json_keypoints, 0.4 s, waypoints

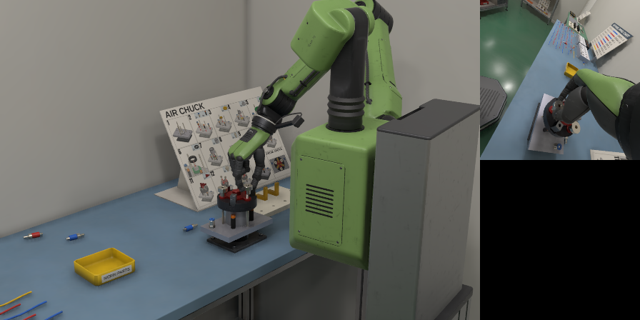R 424 -221 160, -1 0 -100, 33 95 0, 10, tips 15 29 124, 15 64 125, 7 45 63, -10 43 55. Base. Camera -526 1095 778, 56 -76 -32, -80 -59 0
{"arm": {"points": [426.0, -221.4, 279.7, 419.5, -235.6, 159.8, 429.3, -206.9, 159.7], "thumb": [14.6, 29.4, 123.8], "index": [15.1, 64.0, 125.5], "middle": [6.7, 45.3, 62.8], "ring": [-10.3, 42.8, 55.4]}, "base": [0.0, 0.0, 0.000]}

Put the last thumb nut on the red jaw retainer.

{"arm": {"points": [425.9, -221.2, 270.9, 421.0, -230.4, 150.9, 427.9, -211.6, 150.9], "thumb": [15.2, 37.3, 121.8], "index": [16.3, 55.4, 123.2]}}
